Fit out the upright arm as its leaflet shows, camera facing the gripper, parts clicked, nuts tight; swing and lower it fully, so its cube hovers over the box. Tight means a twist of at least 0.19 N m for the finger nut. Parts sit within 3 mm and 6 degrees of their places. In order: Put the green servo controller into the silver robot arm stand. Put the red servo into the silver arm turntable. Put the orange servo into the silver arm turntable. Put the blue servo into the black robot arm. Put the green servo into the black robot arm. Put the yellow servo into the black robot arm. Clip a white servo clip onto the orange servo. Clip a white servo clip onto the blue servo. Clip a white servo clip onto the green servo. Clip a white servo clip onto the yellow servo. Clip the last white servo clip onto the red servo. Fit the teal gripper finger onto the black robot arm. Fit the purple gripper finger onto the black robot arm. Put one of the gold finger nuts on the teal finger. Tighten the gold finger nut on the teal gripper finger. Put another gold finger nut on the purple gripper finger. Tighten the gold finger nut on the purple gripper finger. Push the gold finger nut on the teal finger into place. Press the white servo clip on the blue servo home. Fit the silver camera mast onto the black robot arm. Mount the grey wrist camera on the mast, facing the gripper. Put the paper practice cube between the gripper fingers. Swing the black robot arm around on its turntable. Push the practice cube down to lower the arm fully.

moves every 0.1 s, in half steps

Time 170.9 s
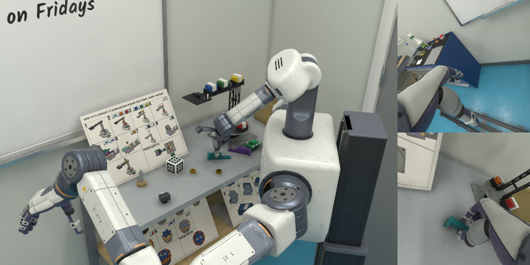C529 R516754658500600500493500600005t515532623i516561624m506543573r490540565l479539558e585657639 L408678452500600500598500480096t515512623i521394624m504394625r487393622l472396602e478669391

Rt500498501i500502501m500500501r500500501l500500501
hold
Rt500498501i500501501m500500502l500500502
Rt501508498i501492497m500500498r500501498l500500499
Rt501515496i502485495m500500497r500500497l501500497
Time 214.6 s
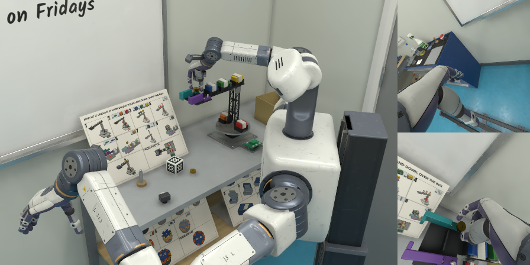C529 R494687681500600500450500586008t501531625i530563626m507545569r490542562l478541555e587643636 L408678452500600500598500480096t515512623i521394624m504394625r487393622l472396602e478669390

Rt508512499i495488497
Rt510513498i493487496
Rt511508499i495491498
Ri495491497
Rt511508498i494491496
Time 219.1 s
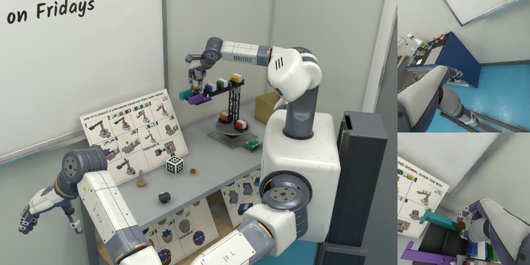C529 R494687681500600500450500586004t505533625i526560626m507545569r490542562l478541555e587643636 L408678452500600500598500480096t515512623i521394624m504394625r487393622l472396602e478669391

Rt512510497i493491496
R500502500t513511496i494490496
Ri495489496
Rt511513496
Rt508514496
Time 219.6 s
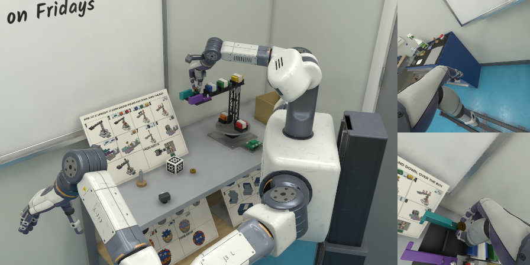C529 R494687682500600500450500586009t516530625i516563626m507545569r490542562l478541555e587643636 L408678452500600500598500480096t515512623i521394624m504394625r487393622l472396602e478669391

Rt503498500i498502500
Rt502496499i499505500
Rt499496500i500505500
Rt493498500i506502500
Rt487502500i512498500
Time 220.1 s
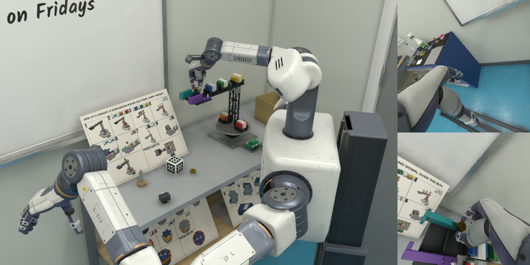C529 R494687681500600500450500586015t514526625i518568626m507545569r490542562l478541555e587643636 L408678452500600500598500480096t515512623i521394624m504394625r487393622l472396602e478669390

Rt484506500i514494500
Rt489507500i510493500
Rt498509500i503491499
Rt506512499i496488498
Rt510513498i493487496
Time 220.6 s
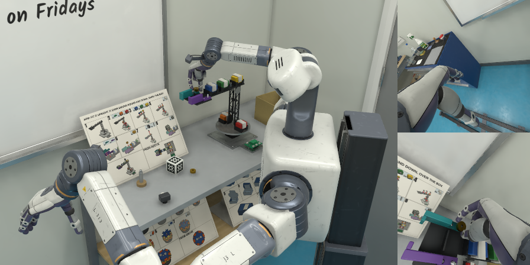C529 R494687681500600500450500586002t503535625i529558626m507545569r490542562l478541555e587643636 L408678452500600500598500480096t515512623i521394624m504394625r487393622l472396602e478669390

Rt511509499i494491497
hold
Rt511508498i495491497
Rt512509497i495491496
Rt513510497i494491496
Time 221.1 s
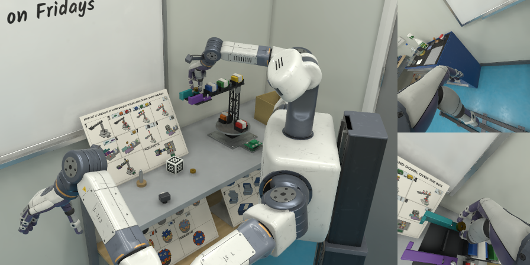C529 R494687681500600500450500586005t506532625i525560626m507545569r490542562l478541555e587643636 L408678452500600500598500480096t515512623i521394624m504394625r487393622l472396602e478669390

Ri493490496
Rt512512496i494489496
Rt511513496i495488496
hold
Rt504500500i497501500
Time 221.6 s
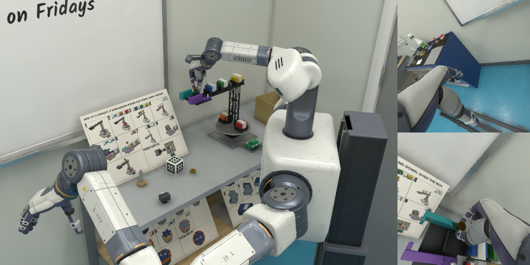C529 R494687682500600500450500586009t516530625i515563626m507545569r490542562l478541555e587643636 L408678452500600500598500480096t515512623i521394624m504394625r487393622l472396602e478669391

Rt503497499i499504500
Rt501496500i499505500
Rt496497499i504503499
Rt489500500i510500500
Rt484504500i514496500
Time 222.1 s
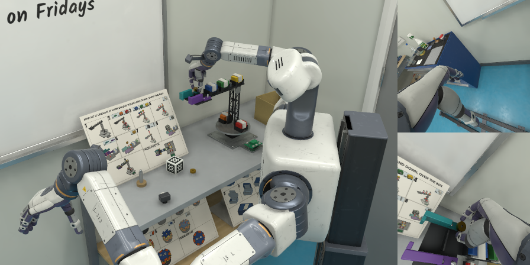C529 R494687681500600500450500586015t511527625i521568626m507545569r490542562l478541555e587643636 L408678452500600500598500480096t515512623i521394624m504394625r487393622l472396602e478669390

Rt486507500i513493500
Rt494509500i506492500
Rt503511499i498489498
Rt509513499i493487497
Rt512509499
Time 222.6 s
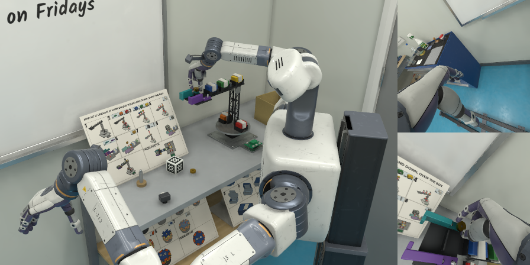C529 R494687681500600500450500586001t503535625i528558626m507545569r490542562l478541555e587643636 L408678452500600500598500480096t515512623i521394624m504394625r487393622l472396602e478669390

Ri495491497
Rt511508498i495491496
Rt511509498i494491496
Rt512509497i493491496
Rt513510497
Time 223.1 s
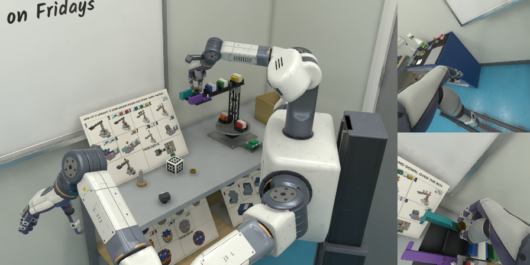C529 R494687681500600500450500586006t507532625i523561626m507545569r490542562l478541555e587643636 L408678452500600500598500480096t515512623i521394624m504394625r487393622l472396602e478669390

Rt512512496i494489496
Rt511513496i495488496
Rt510514496
Rt505500500i497501500
Rt503498500i499503500
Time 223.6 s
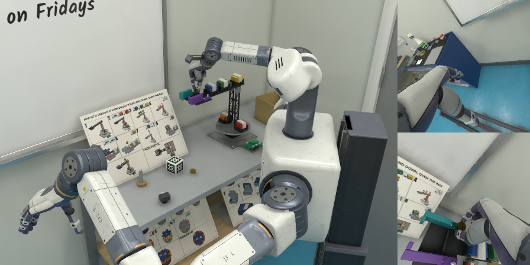C529 R494687682500600500450500586010t517529625i515564626m507545570r490542562l478541555e587643636 L408678452500600500598500480096t515512623i521394624m504394625r487393622l472396602e478669391

Rt501496499i499505499
Rt498497499i501503499
Rt492498500i508501500
Rt486502500i513497500
Rt485506500i515494500
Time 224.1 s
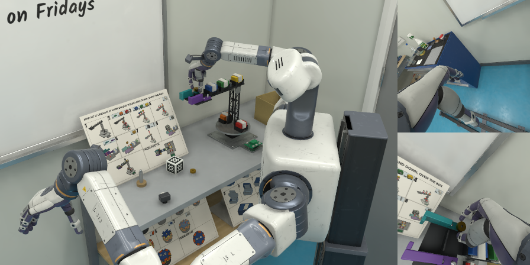C529 R494687681500600500450500586014t508527625i525566626m507545569r490542562l478541555e587643636 L408678452500600500598500480096t515512623i521394624m504394625r487393622l472396602e478669390

Rt490508500i509493500
Rt499510499i501491499
Rt507513499i494488498
Rt510513498i493487496
Rt511508499i495491497
Rt511508499i495491497
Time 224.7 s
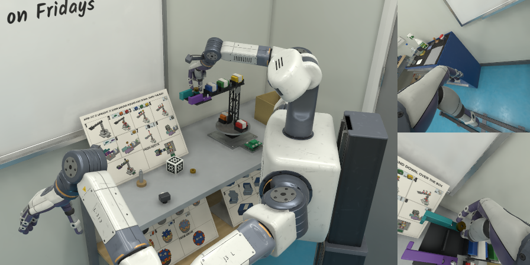C529 R494687681500600500450500586002t503535625i528558626m507545569r490542562l478541555e587643636 L408678452500600500598500480096t515512623i521394624m504394625r487393622l472396602e478669390

Rt511508498i494491496
Rt512509497i494491496
Rt513510497i494491496
Rt513511496i494490496
Rt512512496i494489496
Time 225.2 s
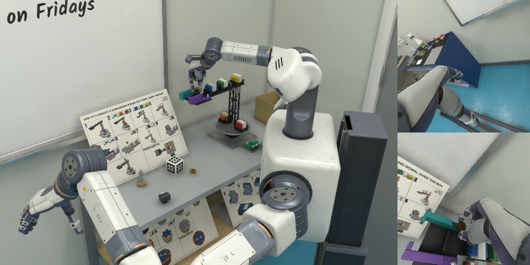C529 R494687681500600500450500586008t510531625i521562626m507545569r490542562l478541555e587643636 L408678452500600500598500480096t515512623i521394624m504394625r487393622l472396602e478669390

Rt510513496
Rt508514496
Rt503499500i498502500
Rt502496500i499505500
Rt500496500
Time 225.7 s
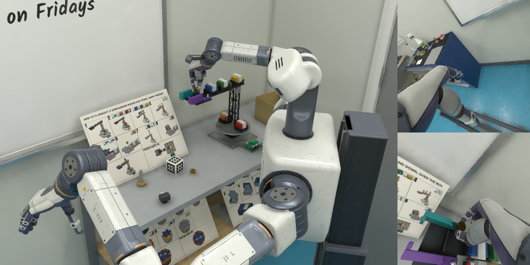C529 R494687681500600500450500586012t517529625i515566626m507545570r490542562l478541555e587643636 L408678452500600500598500480096t515512623i521394624m504394625r487393622l472396602e478669391

Rt495497500i505503500
Rt488501500i511499500
Rt484505500i514495500
Rt487508500i511492500
Rt496509499i504491499
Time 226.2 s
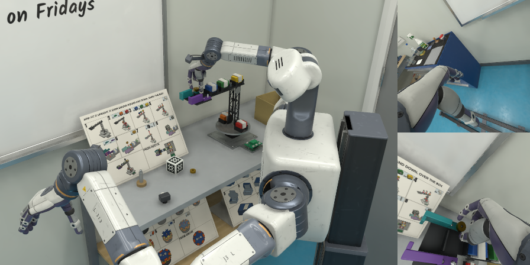C529 R494687681500600500450500586010t502530625i529564626m507545569r490542562l478541555e587643636 L408678452500600500598500480096t515512623i521394624m504394625r487393622l472396602e478669390

Rt505512499i497489498
Rt510513498i494487496
Rt511509499i494491497
Rt511508499
Rt511508498i494491497
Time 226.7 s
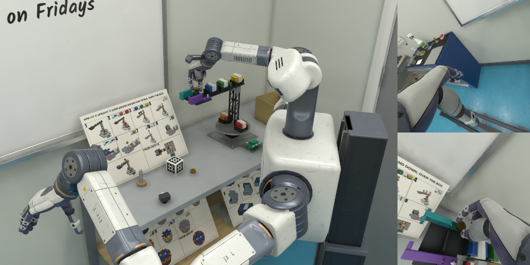C529 R494687681500600500450500586002t504535625i527559626m507545569r490542562l478541555e587643636 L408678452500600500598500480096t515512623i521394624m504394625r487393622l472396602e478669391

Rt511509497i494491496
Rt512510497i494491496
Rt513511497i494490496
Rt513512496i495489496
Ri495488496
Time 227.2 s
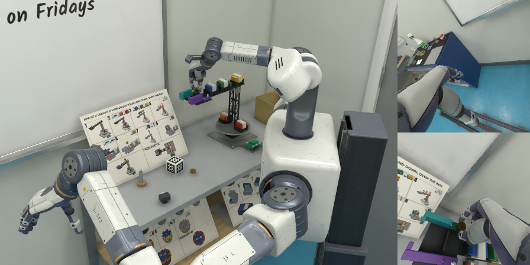C529 R494687681500600500449500586008t511531625i520563626m507545569r490542562l478541555e587643636 L408678452500600500598500480096t515512623i521394624m504394625r487393622l472396602e478669390

Rt509514495
Rt504500500i497501500
Rt503497500i499504500
Rt501496500i499505500
Rt497497500i502503500
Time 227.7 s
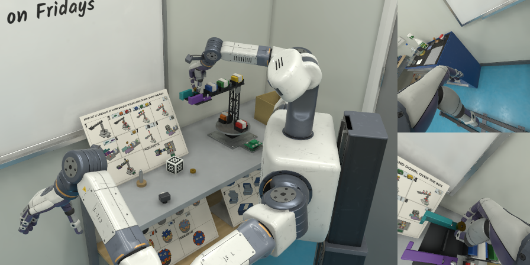C529 R494687681500600500450500586013t518528625i515567626m507545570r490542562l478541555e587643636 L408678452500600500598500480096t515512623i521394624m504394625r487393622l472396602e478669390

Rt490499500i508500500
Rt485504500i514496500
Rt485507500i514493500
Rt492508499i508493499
Rt502510499i500490498
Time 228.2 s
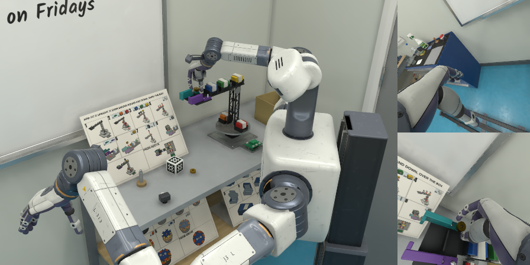C529 R494687681500600500450500586007t501532625i530562626m507545569r490542562l478541555e587643636 L408678452500600500598500480096t515512623i521394624m504394625r487393622l472396602e478669390

Rt509513498i494488497
Rt510512498i493488496
Rt511508499i494491497
Rt511508499i495491497
Rt512508498i495491497
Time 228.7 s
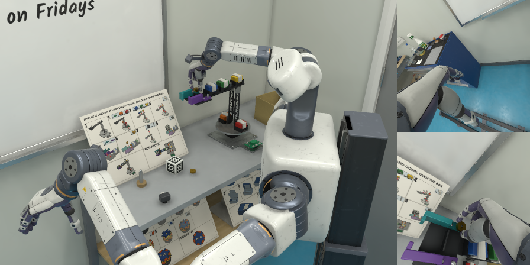C529 R494687681500600500450500586003t504534625i527559626m507545569r490542562l478541555e587643636 L408678452500600500598500480096t515512623i521394624m504394625r487393622l472396602e478669390

Rt512509497i494491496
Rt513510497i494491496
Rt513511497i494490496
Rt512512496i495489496
Rt510513496i496488496
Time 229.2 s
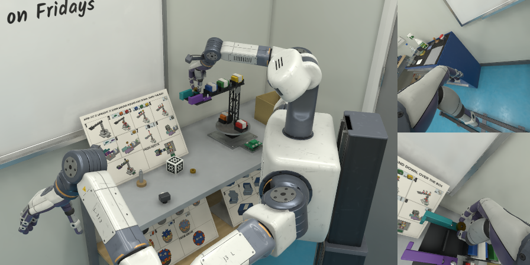C529 R494687681500600500450500586009t512530625i519563626m507545569r490542562l478541555e587643636 L408678452500600500598500480096t515512623i521394624m504394625r487393622l472396602e478669390

hold
Rt503498500i497502500
Rt502496500i498505500
Rt500496500i500505500
Rt493498500i506502500
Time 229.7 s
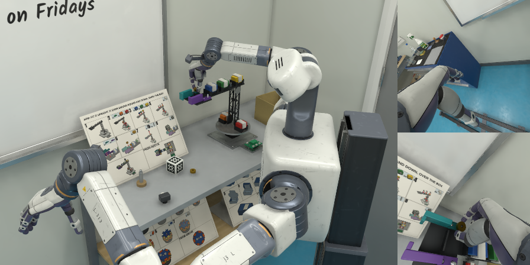C529 R494687681500600500450500586014t518527625i515567626m507545570r490542562l478541555e587643636 L408678452500600500598500480096t515512623i521394624m504394625r487393622l472396602e478669390

Rt487502500i512498500
Rt484506500i514494500
Rt489508499i510493499
Rt498509499i503491499
Rt506512499i496489498
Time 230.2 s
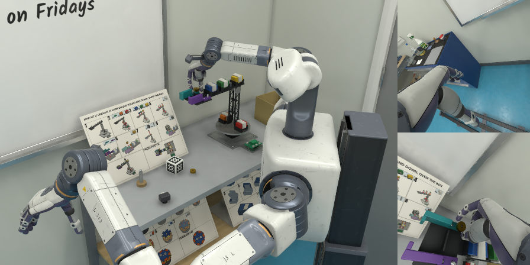C529 R494687681500600500450500586004t501533624i530561625m507545569r490542562l478541555e587643636 L408678452500600500598500480096t515512623i521394624m504394625r487393622l472396602e478669390

Rt510513499i494487497
Rt511509499i494491497
hold
Rt511508498i494491496
Rt512509497i494491496
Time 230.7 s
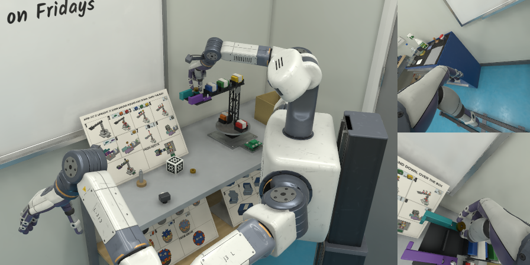C529 R494687681500600500450500586003t504534625i526559626m507545569r490542562l478541555e587643636 L408678452500600500598500480096t515512623i521394624m504394625r487393622l472396602e478669390

Rt513509497i494491496
Rt513511496i494490496
Rt512512496i495489496
Rt510513496i495488496
Rt509514496
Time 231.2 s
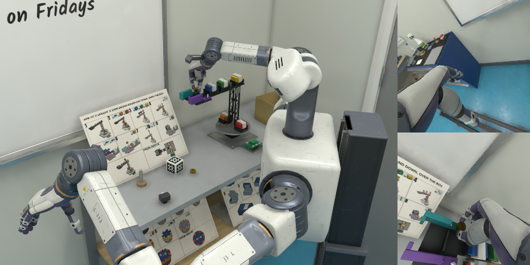C529 R494687682500600500450500586009t514530625i518563626m507545569r490542562l478541555e587643636 L408678452500600500598500480096t515512623i521394624m504394625r487393622l472396602e478669390

Rt504500500i497501500
Rt502496500i499504500
Ri499505500
Rt496497500i504503500
Rt489500500i510500500
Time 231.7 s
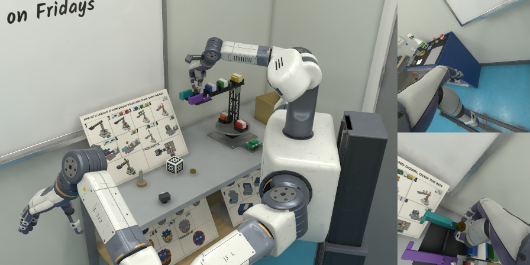C529 R494687681500600500450500586015t517526625i515568626m507545569r490542562l478541555e587643636 L408678452500600500598500480096t515512623i521394624m504394625r487393622l472396602e478669390

Rt484504500i514495500
Rt486507500i513493500
Rt494509499i506492499
Rt503511499i498490498
Rt509513498i493487496
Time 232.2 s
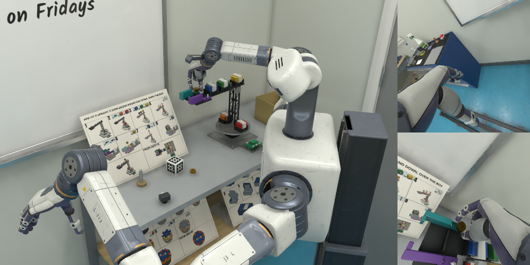C529 R494687681500600500450500586003t502534625i530559625m507545569r490542562l478541555e587643636 L408678452500600500598500480096t515512623i521394624m504394625r487393622l472396602e478669390

Rt512509499i494490497
hold
Rt511508498i495491497
Rt511509498i494491497
Rt512509497i493491496
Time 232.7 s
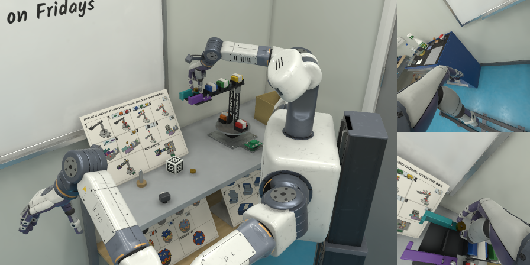C529 R494687682500600500450500586004t505533625i526560626m507545569r490542562l478541555e587643636 L408678452500600500598500480096t515512623i521394624m504394625r487393622l472396602e478669390

Rt512510497i493490496
Rt512512496
Rt512513496i496488496
hold
Rt505500500i497501500
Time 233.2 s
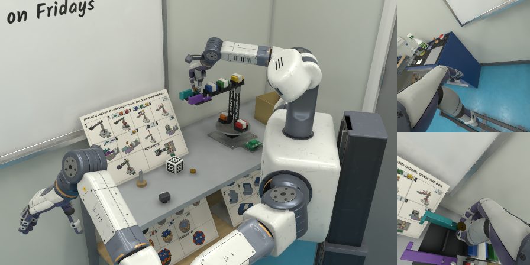C529 R494687682500600500450500586009t515530625i517563626m507545569r490542562l478541555e587643636 L408678452500600500598500480096t515512623i521394624m504394625r487393622l472396602e478669391

Rt503498500i498503500
Rt502496500i499505500
Rt499497499i501503499
R500502500t492498499i507501499
Rt485503500i512497500
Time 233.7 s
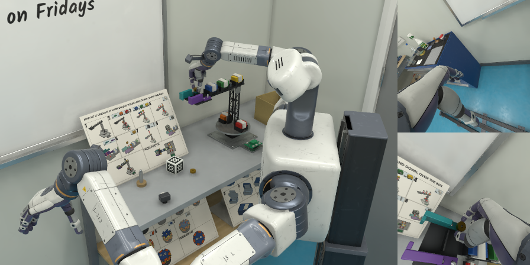C529 R494687681500600500450500586015t516526624i517568625m507545569r490542562l478541555e587643636 L408678452500600500598500480096t515512623i521394624m504394625r487393622l472396602e478669390

Rt484506500i514494500
Rt490508500i509493500
Rt500510499i502491499
Rt508512499i495488498
Rt510513498i493487496
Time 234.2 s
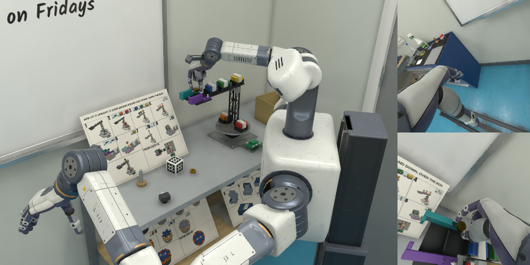C529 R494687681500600500450500586002t503535624i529558625m507545569r490542562l478541555e587643636 L408678452500600500598500480096t515512623i521394624m504394625r487393622l472396602e478669390

Rt510508499i494491497
Rt510508499
Rt511508499
Rt511509498i495492496
Rt511509497
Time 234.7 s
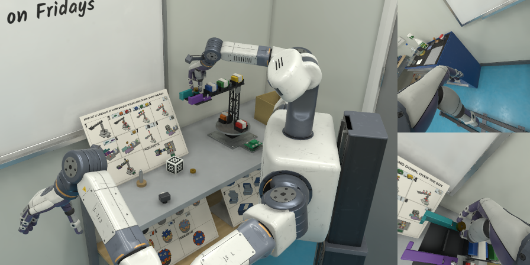C529 R494687681500600500450500586003t505534625i526559626m507545569r490542562l478541555e587643636 L408678452500600500598500480096t515512623i521394624m504394625r487393622l472396602e478669391

Rt511510497i494491496
Rt511510497
Ri496490496
Rt510512497
Rt501499500i499502500
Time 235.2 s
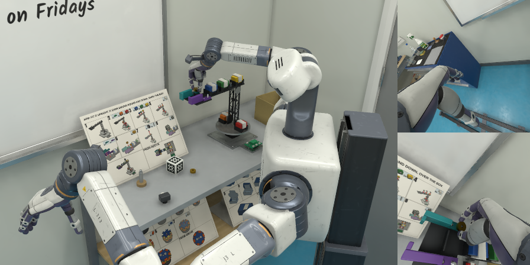C529 R494687681500600500450500586008t511531625i521563626m507545569r490542562l478541555e587643636 L408678452500600500598500480096t515512623i521394624m504394625r487393622l472396602e478669390

Rt500496500i501505500
Rt498496500
Rt496498500i504502500
Rt493502500i507498500
Rt491505500i509495500
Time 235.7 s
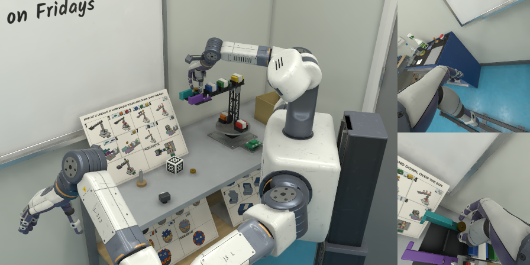C529 R494687681500600500450500586013t507527625i525567626m507545569r490542562l478541555e587643636 L408678452500600500598500480096t515512623i521394624m504394625r487393622l472396602e478669390

Rt493507500i506494500
Rt499508499i501493499
Rt506511499i496490498
Rt510512498i493487497
Rt511508499i494491498
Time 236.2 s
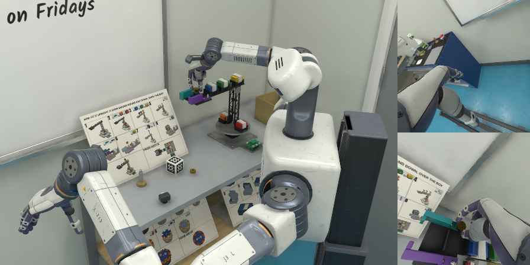C529 R494687681500600500450500586000t503536625i528557625m507545569r490542562l478541555e587643636 L408678452500600500598500480096t515512623i521394624m504394625r487393622l472396602e478669390

hold
Ri496492497
R500500500
Rt509509499
hold
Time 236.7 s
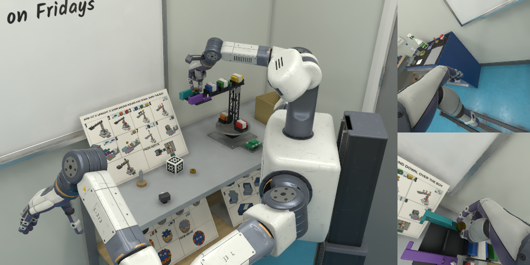C529 R494687681500600500450500586003t505534625i527559626m507545569r490542562l478541555e587643636 L408678452500600500598500480096t515512623i521394624m504394625r487393622l472396602e478669391

hold
Rt509509498i496491497
hold
Rt506511497i496490496
Rt502506499i500496498
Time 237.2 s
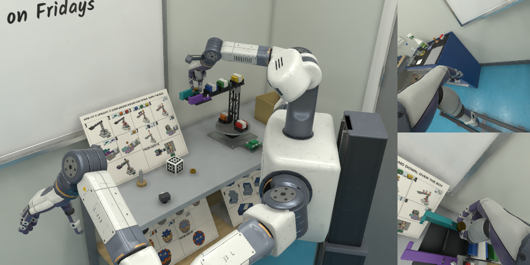C529 R494687682500600500450500586004t506533625i525560626m507545569r490542562l478541555e587643636 L408678452500600500598500480096t515512623i521394624m504394625r487393622l472396602e478669390

Rt497499499i503502499
Rt497497500i504504500
Rt500496500i500505500
Rt506494500i494506500
Rt511495500i489505500
